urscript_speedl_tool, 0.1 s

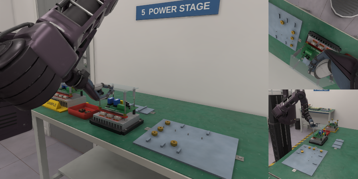R -90 167 672, 76 -6 65, 5 100 3, 0, tips 13 33 104, 20 44 105, 6 44 104, -9 36 47, -18 35 43. Base. Camera 324, 1 24 97, 100 -2 0

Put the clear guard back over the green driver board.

speedl(in_tool([0.002, 0.011, 0.002, 0.00, 0.00, 0.00]), a=5)
rq_move(255)
set_thumb([0.000, 0.000, 0.000])
set_index([0.000, 0.000, 0.000])
set_middle([0.000, 0.000, 0.000])
set_ring([0.000, 0.000, 0.000])
set_little([0.000, 0.000, 0.000])
set_base([0.000, 0.000, 0.00])
